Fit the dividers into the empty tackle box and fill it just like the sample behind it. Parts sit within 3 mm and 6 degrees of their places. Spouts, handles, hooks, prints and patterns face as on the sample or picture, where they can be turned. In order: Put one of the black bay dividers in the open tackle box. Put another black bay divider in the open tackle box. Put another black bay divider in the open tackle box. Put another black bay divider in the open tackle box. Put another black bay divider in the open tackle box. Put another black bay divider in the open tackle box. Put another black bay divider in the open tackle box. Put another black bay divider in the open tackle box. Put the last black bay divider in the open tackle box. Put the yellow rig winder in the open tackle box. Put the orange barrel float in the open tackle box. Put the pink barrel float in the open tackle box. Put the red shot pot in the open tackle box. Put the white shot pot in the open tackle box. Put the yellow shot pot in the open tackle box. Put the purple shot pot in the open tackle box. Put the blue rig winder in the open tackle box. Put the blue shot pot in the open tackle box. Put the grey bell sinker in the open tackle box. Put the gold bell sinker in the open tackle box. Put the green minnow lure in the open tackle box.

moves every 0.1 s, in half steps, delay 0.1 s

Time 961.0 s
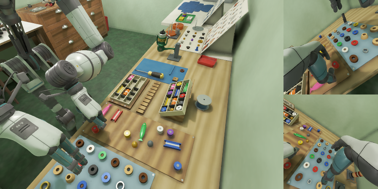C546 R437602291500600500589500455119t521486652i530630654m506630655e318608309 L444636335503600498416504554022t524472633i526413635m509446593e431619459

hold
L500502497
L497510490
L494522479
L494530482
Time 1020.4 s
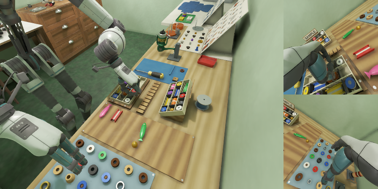C546 R437602291500600500589500455119t521486652i530630654m506630655e318608309 L481637382505600499411505545009t524464634i526425636m509445579e449603509

hold
L500500500
Lt501495498i501505498
Lt500498499i500502499
L500500500t500501500i500499500
hold
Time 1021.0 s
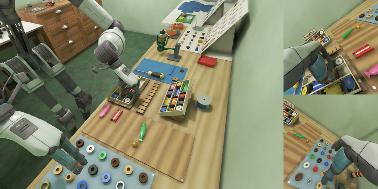C546 R437602291500600500589500455119t521486652i530630654m506630655e318608309 L481638382505600499411505545009t524464634i526425636m509445579e449603509

Lt500502500i500498500
Lt500503500i499494500m500501505
Lt500506500i499492499m500502509
Lt500506501i499491499m500501511
Lt500503499
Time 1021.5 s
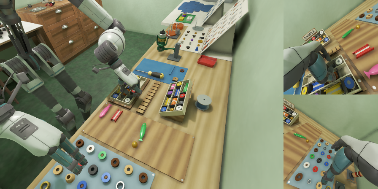C546 R437602291500600500589500455119t521486652i530630654m506630655e318608309 L481638382505600499411505545018t524470634i526417635m509446587e449603509

Lt500500499m500499505
L500496500
L500480497t500499500m500500502
L502462486
L506464449500502500500
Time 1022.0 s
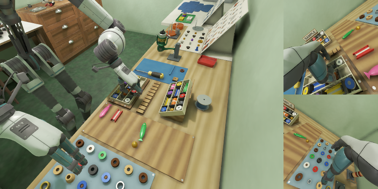C546 R437602291500600500589500455119t521486652i530630654m506630655e318608309 L481636381505600499411505545020t524470633i525414635m509446592e449603508

L512478412500506500500e528508409
L514492388501506502500e528510389
L516496381500506500500e521506384
L514498379498506501500e514504385
L514498382498506501500e513498388
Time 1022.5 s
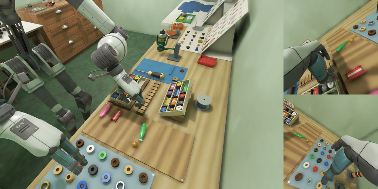C546 R437602291500600500589501455119t521486652i530630654m506630655e318608309 L484631357504600499413504548020t524470633i525414635m509446592e455605486

L513500380497506500500e509494389
L515500379499506498500e506490391
L515502384497506500500e502486396
L511508395e498486407
L508518423497504500500
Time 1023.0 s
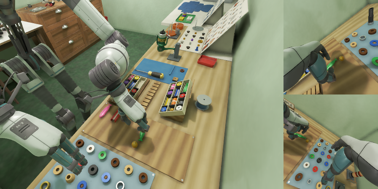C546 R437602291500600500589501455119t521486652i530630654m506630655e318608309 L488632326503600499415503553020t524470633i525414635m509446592e457602456

L504524453
L504518482
hold
hold
hold
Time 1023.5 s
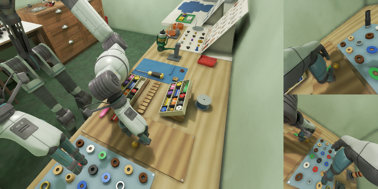C546 R437602291500600500589500455119t521486652i530630654m506630655e318608309 L489635317503600498416504554020t524470633i525414635m509446592e456601447

L498512491
L495520484
L493528485
L497528492
L499528498
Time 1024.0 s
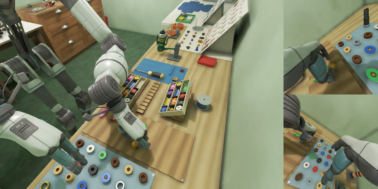C546 R437602291500600500589500455119t521486652i530630654m506630655e318608309 L488640315503600498416504554020t524470633i525414635m509446592e454602445

L500524500
L501516502
hold
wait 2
Lt500497500i500503500
Lt500495500i500505500
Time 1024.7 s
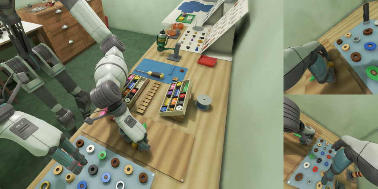C546 R437602291500600500589500455119t521486652i530630654m506630655e318608309 L488644315503600498416504554019t524470633i525414635m509446592e453603445

hold
Li500505500
Lt500498500i500505500
Li500505500
Lt500498500i500505500
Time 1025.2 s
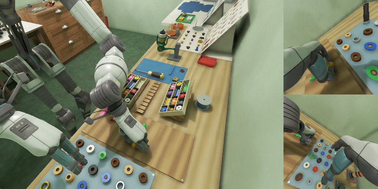C546 R437602291500600500589500455119t521486652i530630654m506630655e318608309 L488644315503600498416504554010t524465633i526422635m509446592e453603445

Lt500497500i500505500
Lt500497500i500502500
Lt500500499i500501499
Lt501498498i501503498m500500498
Lt501496497i501505497m500501496
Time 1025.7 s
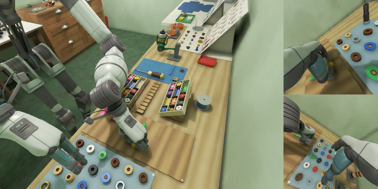C546 R437602291500600500589500455119t521486652i530630654m506630655e318608309 L488643315503600498416504554008t524464634i526424636m509446592e453603445

L500486500
L500460500t500494498i501506498m500500496e516486498
L494446518m500500496
L482454555502498499500m500500496
L470476592500496500500m500500496
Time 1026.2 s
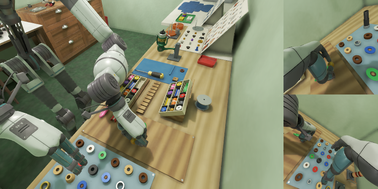C546 R437602291500600501589500455119t521486652i530630654m506630655e318608309 L487636317504600497416505554007t524464633i527425636m509446586e455601446

L467486610500494500500
L465496617501494502500m500500496e492520603
L463500615503494500500e490514604
L463502615503494500500e486510605
L462502616503494500500m500499498e482508606
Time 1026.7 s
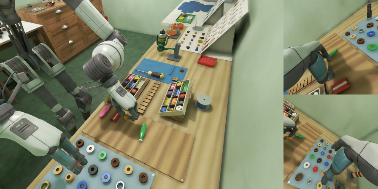C546 R437602291500600501589500455119t521486652i530630654m506630655e318608309 L477633348505600497413505549007t524464633i527425636m509446581e452607476

L463504618501494502500e481504609
L463504618501494502500e477498610
L469508603503494500500m500499499e477494597
L475516575e480494572
L486520544
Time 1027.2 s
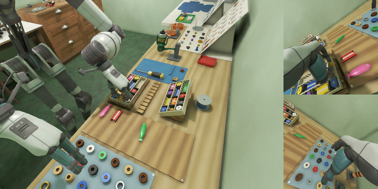C546 R437602291500600500589500455119t521486652i530630654m506630655e318608309 L469634374505600498411505545008t524464633i527425636m509445579e448607498

L494510518501498502500
hold
hold
L502500499
hold
L500502500
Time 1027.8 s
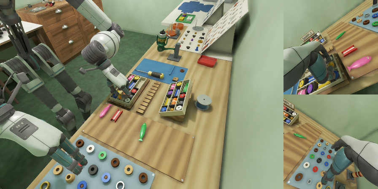C546 R437602291500600500589500455119t521486652i530630654m506630655e318608309 L468636378504600498411505545008t524464633i527425636m509445579e446607504

L500508500
L501512502500500497500
L501510502
hold
hold
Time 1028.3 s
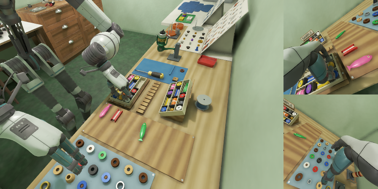C546 R437602291500600500589500455119t521486652i530630654m506630655e318608309 L468638378506600498411506545008t524464633i527425636m509445579e445607504

hold
Lt500497499i500503498
Lt500501500i500501500
Li500499500
Lt500501500
Lt500502500i499494500m500501504
Lt500505500i499492500m500502508
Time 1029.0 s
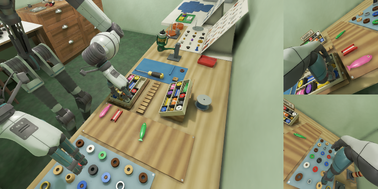C546 R437602291500600500589500455119t521486652i530630654m506630655e318608309 L468638378505600499411506545010t524465633i527424636m509445579e445607504

Lt500506501i499491500m500501511
Lt500503500
Lm499499506
Lt500499499
L502488496t500499500m500500502
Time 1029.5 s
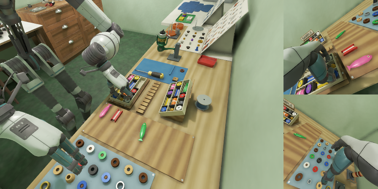C546 R437602291500600500589500455119t521486652i530630654m506630655e318608309 L468638378505600499411506545019t524470634i525415636m509446590e445607504

L509466488500498500500m500500501
L528458465500492500500e522500447
L557472430498484501500e526506406
L576490402500478503500e525508376
L584498390501474502500e521504364
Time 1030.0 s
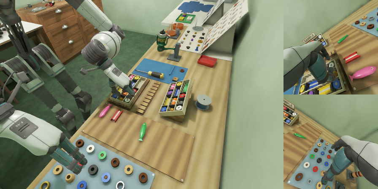C546 R437602292500600500589500455119t521486652i530630654m506630655e318608309 L474632371505600498408506539018t524469633i525414636m508446592e449608494

L586500389500474500500e518496364
L583502392499476498500e514488369
L568510411499480498500e510488393
L547520437499484498500e502492428
L527526466499490498500
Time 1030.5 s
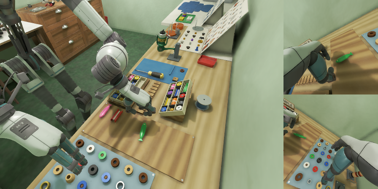C546 R437602291500600500589500455119t521486652i530630654m506630655e318608309 L495632344504600500402504519018t524469633i525414636m508446592e453606460

hold
hold
hold
hold
L503514490
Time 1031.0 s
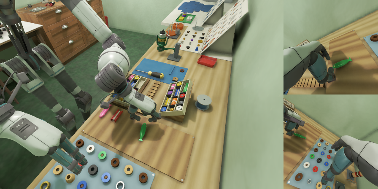C546 R437602291500600500589500455119t521486652i530630654m506630655e318609309 L498635339504600499401504515018t524469633i525414636m508446592e453606455

L502526483500498500500
L500534484
L499532493
L499534498
L498530501
